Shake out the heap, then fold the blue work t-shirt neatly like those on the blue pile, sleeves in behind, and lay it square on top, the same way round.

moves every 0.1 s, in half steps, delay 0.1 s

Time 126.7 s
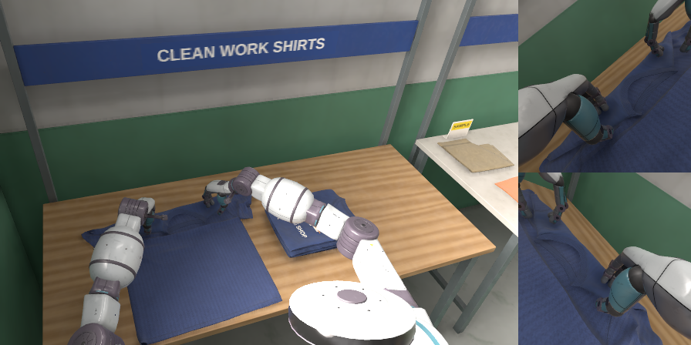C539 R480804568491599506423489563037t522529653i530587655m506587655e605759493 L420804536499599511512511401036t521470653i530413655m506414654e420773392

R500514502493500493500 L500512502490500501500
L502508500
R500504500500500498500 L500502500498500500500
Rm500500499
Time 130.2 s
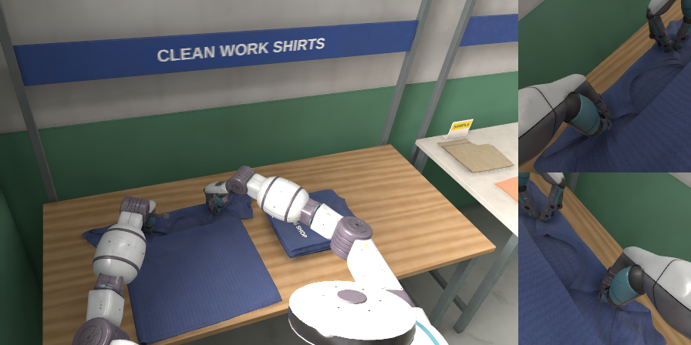C539 R480806568497600503423496563000t522545655i530564655m506564655e600759492 L421808536499600504513504401000t522455653i530437655m506436655e422773396

Rt503532488i498478491m501490495 Lt500494500
Rt504536485i498476490m501488494 Lt500493499
Lt500492497i499505498m500503498
Lt502480493i499514495m501507497
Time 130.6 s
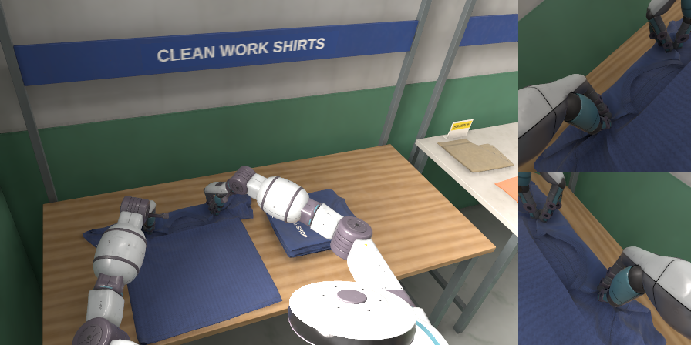C539 R480806568497600503423496563000t521545655i531562655m506564655e600759492 L421808536499600504513504401000t521454654i530437655m506438655e422773396

Rt504536485 Lt503470487i498521491m501511494
Lt504467486i498523490
Lm501511494
hold
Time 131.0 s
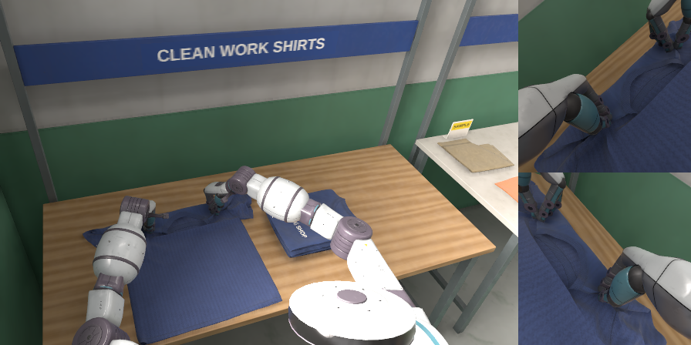C539 R480807568497600503422496563000t520545655i530562655m506563655e600759492 L421808536499600504513504401000t521451653i531441654m506439655e422773396

hold
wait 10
R500498502 L498496500
R500490504500502500500 L498488500500498500500
R500482504 L498478502502498500500
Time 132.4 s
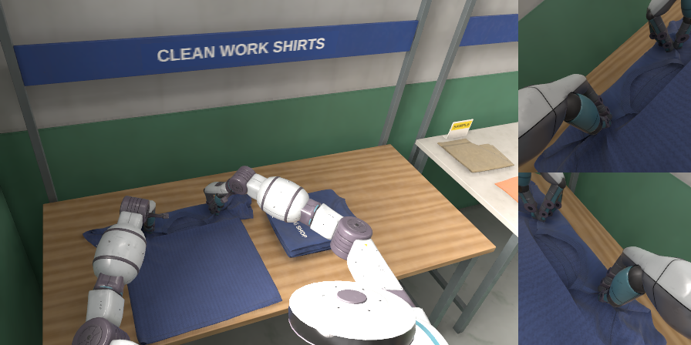C539 R480806568497600502422496563000t520545655i530562655m506563655e600759492 L421808536499600504513504401000t522451653i530441654m507439655e422773396

R498474504502504502500 L498472504504496500500
R496472506504504504500 L496470506504496500500
R497474508504506504500 L495472508504496500500
R497476510502506502500 L493476511504496502500
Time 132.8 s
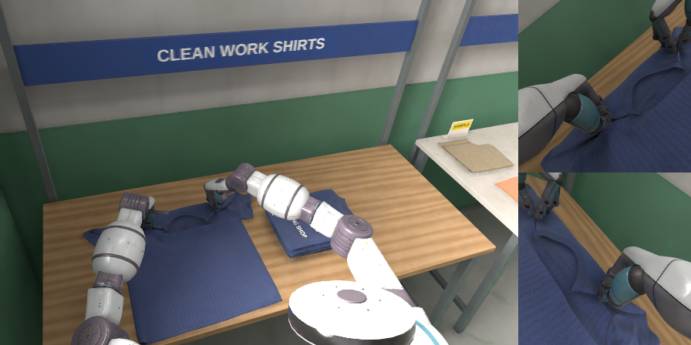C539 R480802569496600504424494565000t519547654i530561654m506562654e600757493 L420802537499600506515506401000t522451653i530441654m507439655e422772396

R495478512502508502500 L493476513504494502500
R491478515502508502500 L491476517502494500500
R491482515502510502500 L489478519502494500500
R491484515502508502500 L490482521502494502500
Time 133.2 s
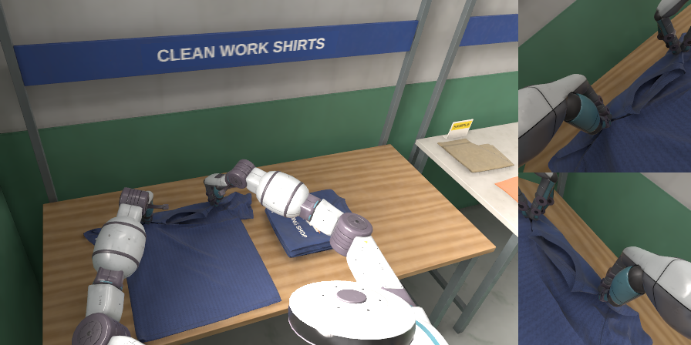C539 R479797572495600506428492569000t519547654i530561654m506562654e599755493 L419797539499600508519508402000t522451653i530441654m507439655e422770398

R491488515502506502500 L489488519502494502500
R493490513502506502500 L493490515
R495494508 L493492511502498502500
hold
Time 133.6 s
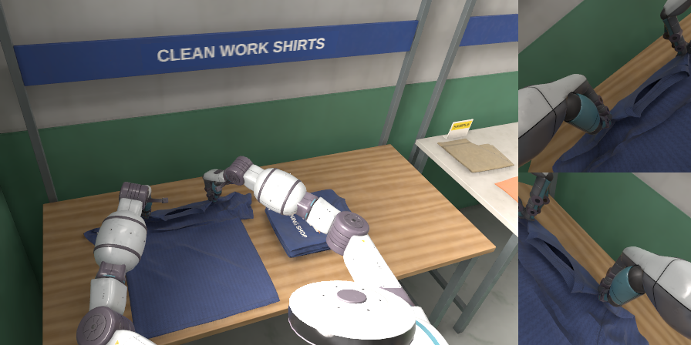C539 R477795575494600507431491572000t519547654i530561654m506562654e596753492 L417795543498600509522509403000t522451653i530441654m507439655e424768402

R498498502
hold
hold
hold
hold
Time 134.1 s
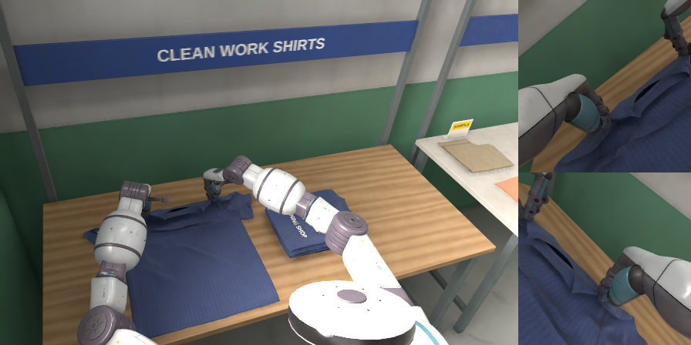C539 R477794575494600507432490572000t519547654i530561654m506562654e595753492 L416794544497599510522510403000t522451653i530441654m507439655e424768402

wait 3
L500500500500500498500
hold
B506500500
B519500500
B535500500
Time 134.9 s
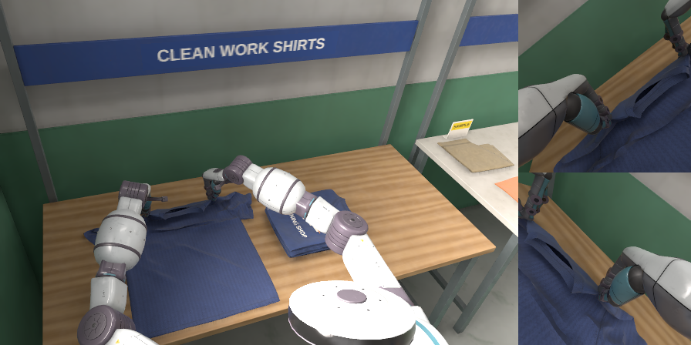C539 R476793576493599508432490572000t519547654i530561654m506562654e595753493 L416793545498599510522510403000t522451653i530441654m507439655e424768403

B549500500
B556500500
B556500500
B547500500
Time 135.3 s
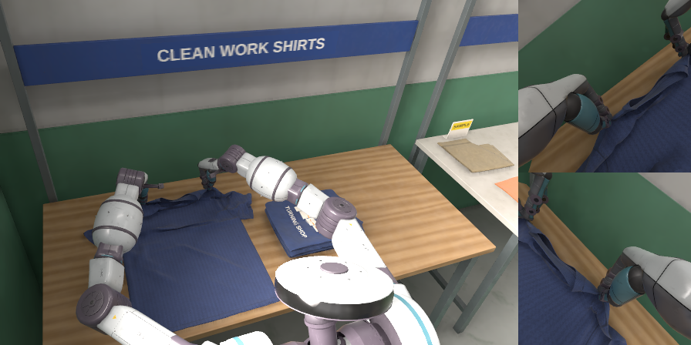C539 R469795596494600507432490572000t519547654i530561654m506562654e589753509 L408795564498600510522510403000t522451653i530441654m507439655e418768419

B532500500
B515500500
hold
hold
